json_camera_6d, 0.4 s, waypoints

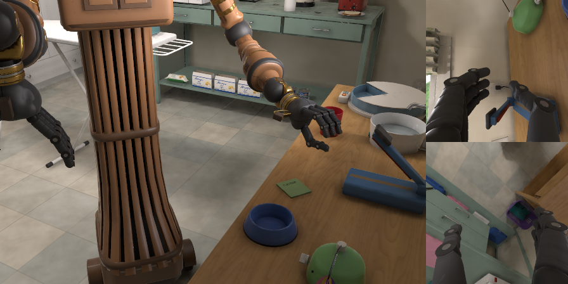R -330 30 724, 0 89 47, 95 -14 27, 126, tips 0 -75 145, 23 74 147, 0 74 147, -23 74 147. L 304 -12 1095, 50 61 -61, -15 76 64, 35, tips 0 31 145, 23 -21 147, 0 -21 147, -23 -21 147. Camera 1403, 0 -89 -47
{"right": {"position": [-0.330, 0.030, 0.724], "rotation": [-0.300, -0.444, 0.844, 0.954, -0.139, 0.266], "gripper": 0.126, "thumb": [0.000, -0.075, 0.145], "index": [0.023, 0.074, 0.147], "middle": [0.000, 0.074, 0.147], "ring": [-0.023, 0.074, 0.147]}, "left": {"position": [0.304, -0.012, 1.095], "rotation": [-0.852, 0.224, -0.472, -0.153, 0.756, 0.636], "gripper": 0.035, "thumb": [0.000, 0.031, 0.145], "index": [0.023, -0.021, 0.147], "middle": [0.000, -0.021, 0.147], "ring": [-0.023, -0.021, 0.147]}}

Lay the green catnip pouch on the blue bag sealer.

{"right": {"position": [-0.330, 0.030, 0.724], "rotation": [-0.300, -0.444, 0.844, 0.954, -0.139, 0.266], "gripper": 0.126, "thumb": [0.000, -0.075, 0.145], "index": [0.023, 0.074, 0.147], "middle": [0.000, 0.074, 0.147], "ring": [-0.023, 0.074, 0.147]}, "left": {"position": [0.286, 0.027, 1.139], "rotation": [-0.576, -0.021, -0.817, -0.555, 0.744, 0.373], "gripper": 0.020, "thumb": [0.000, 0.023, 0.145], "index": [0.023, -0.013, 0.147], "middle": [0.000, -0.013, 0.147], "ring": [-0.023, -0.013, 0.147]}}
